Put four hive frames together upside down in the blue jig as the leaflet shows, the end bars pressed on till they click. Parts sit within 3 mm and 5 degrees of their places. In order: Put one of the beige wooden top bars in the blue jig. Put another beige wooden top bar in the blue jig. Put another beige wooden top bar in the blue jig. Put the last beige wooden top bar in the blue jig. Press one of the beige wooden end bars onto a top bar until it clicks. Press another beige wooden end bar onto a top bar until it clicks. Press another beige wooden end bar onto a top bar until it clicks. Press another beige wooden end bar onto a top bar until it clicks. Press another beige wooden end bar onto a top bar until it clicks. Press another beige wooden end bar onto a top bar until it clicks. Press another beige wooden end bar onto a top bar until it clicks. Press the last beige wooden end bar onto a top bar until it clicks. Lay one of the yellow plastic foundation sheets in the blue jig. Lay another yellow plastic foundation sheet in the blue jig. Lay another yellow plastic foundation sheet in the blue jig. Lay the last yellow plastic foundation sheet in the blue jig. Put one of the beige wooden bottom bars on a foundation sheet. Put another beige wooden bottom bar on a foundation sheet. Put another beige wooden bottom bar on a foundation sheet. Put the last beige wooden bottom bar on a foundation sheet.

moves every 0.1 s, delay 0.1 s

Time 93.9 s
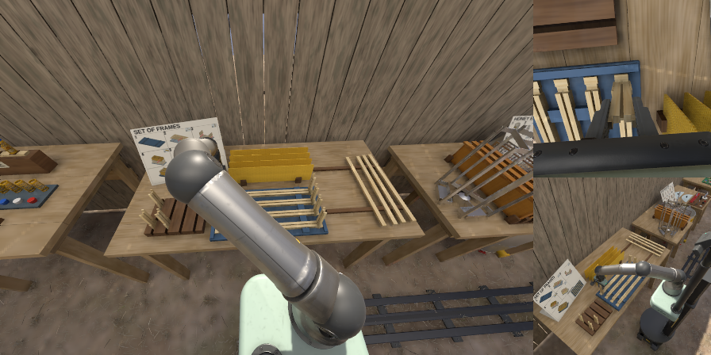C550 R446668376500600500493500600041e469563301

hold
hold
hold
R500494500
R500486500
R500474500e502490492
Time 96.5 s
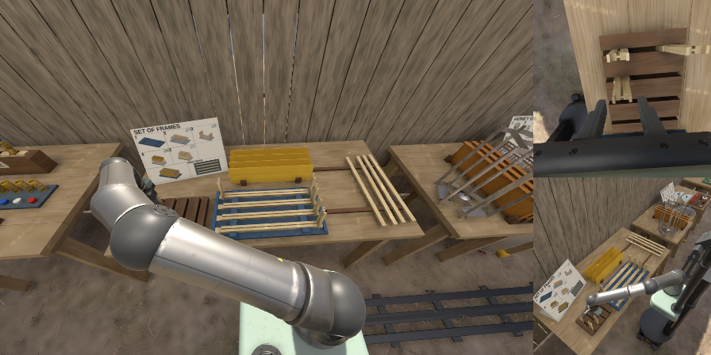C550 R391656337500600500493500600042e454571277

hold
R500501500
R500506500
R500514500
R500523500
R500528500
R500524500
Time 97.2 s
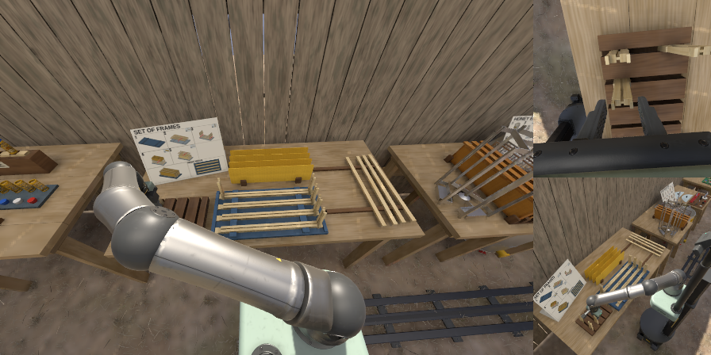C550 R391663337500600500493500600042e452575278

R500517500
R500509500
hold
hold
R500499500500500500460
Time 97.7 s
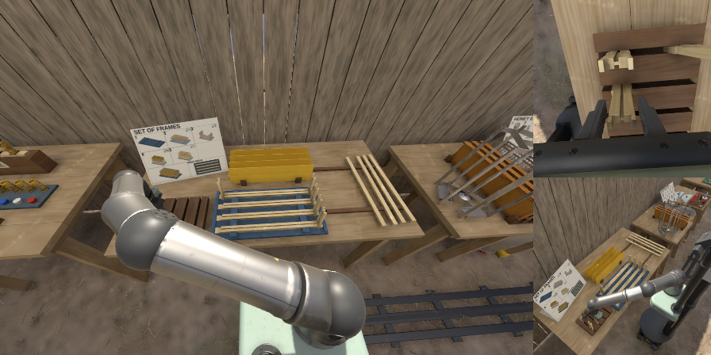C550 R391670337500600500493500600042e451577279

hold
hold
hold
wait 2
R500494500
R500485500
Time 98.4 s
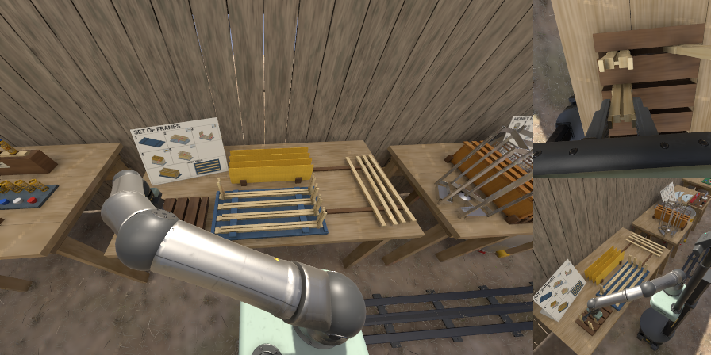C550 R391670337500600500493500600029e452577278

R501471501
R506461502
R520461508
R534469514e516471497
R544480519e517473499
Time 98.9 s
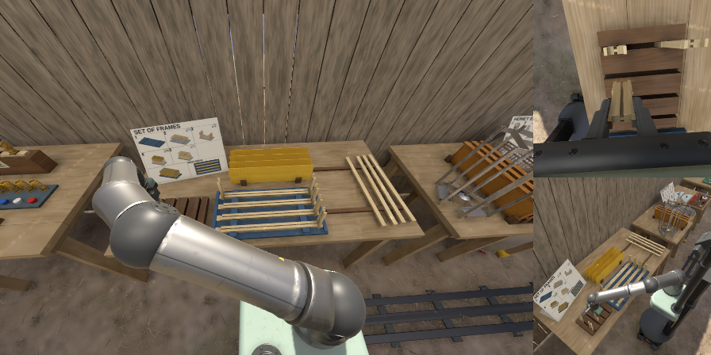C550 R397653340500600500493500600029e458564277

R548490520
R550497521
R550501521
R550504521
R550508521
